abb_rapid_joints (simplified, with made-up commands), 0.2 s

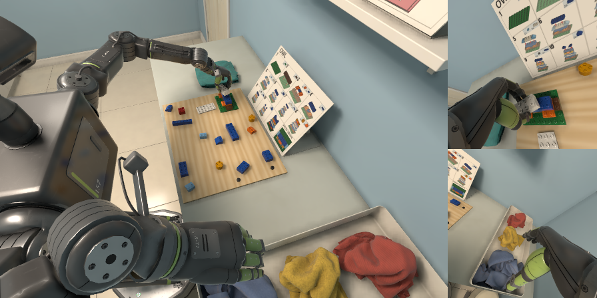R joints 3 124 27 128 -74 64 -128, 370 -261 414, 0 0 -100, 100 0 0, 96, tips 15 -12 123, 21 106 124, 4 106 125, -13 107 122, -28 104 102. L joints 63 78 -79 84 59 -46 47, 500 551 103, 0 -1 -100, -89 -46 1, 26, tips 15 -28 124, 23 -68 125, 6 -68 125, -10 -43 56, -22 -42 51. Torso joints 435. Base. Camera 377 -349 820, 7 59 -80, 99 -16 -3
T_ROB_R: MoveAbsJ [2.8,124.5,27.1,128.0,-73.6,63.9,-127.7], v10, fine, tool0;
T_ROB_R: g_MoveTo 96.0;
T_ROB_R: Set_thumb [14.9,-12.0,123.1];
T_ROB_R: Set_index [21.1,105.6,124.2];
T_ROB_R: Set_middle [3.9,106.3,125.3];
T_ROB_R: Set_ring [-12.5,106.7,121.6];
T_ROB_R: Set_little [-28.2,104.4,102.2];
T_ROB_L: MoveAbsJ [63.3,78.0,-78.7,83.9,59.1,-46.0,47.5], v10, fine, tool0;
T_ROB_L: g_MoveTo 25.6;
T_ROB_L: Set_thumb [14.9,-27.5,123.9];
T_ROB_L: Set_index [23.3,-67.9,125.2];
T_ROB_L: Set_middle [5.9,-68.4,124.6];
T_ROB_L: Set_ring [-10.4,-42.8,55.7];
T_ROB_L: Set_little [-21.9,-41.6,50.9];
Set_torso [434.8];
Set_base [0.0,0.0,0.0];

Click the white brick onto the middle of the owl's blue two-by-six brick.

T_ROB_L: MoveAbsJ [62.9,77.1,-78.5,79.9,67.6,-40.5,31.9], v80, fine, tool0;
T_ROB_L: g_MoveTo 10.7;
T_ROB_L: Set_thumb [18.9,-57.6,112.1];
T_ROB_L: Set_index [21.6,-51.8,120.2];
T_ROB_L: Set_middle [5.1,-54.3,118.8];
T_ROB_L: Set_ring [-10.2,-42.3,55.8];
T_ROB_L: Set_little [-21.5,-41.5,50.9];
Set_base [0.0,-0.1,0.0];
